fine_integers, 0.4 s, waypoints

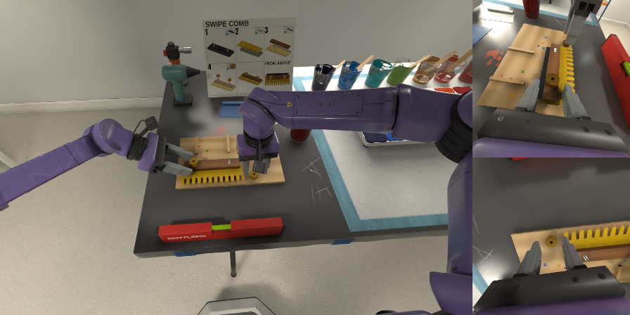R 483 -89 47, 0 0 -100, -5 100 0, 42. L 521 99 43, -1 -82 -58, -100 1 -1, 46. Base. Head -5 52. Camera 125 -6 566, 61 -5 -79, -9 -100 0
48273,-8862,4686,857,-31383,-2,4195,52117,9902,4322,16319,-16585,8535,4588,0,0,0,-873,9085

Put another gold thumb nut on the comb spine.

48259,-8801,4752,850,-31379,-5,4195,52117,9902,4122,16371,-16412,8541,4588,1,0,-2,-855,9065
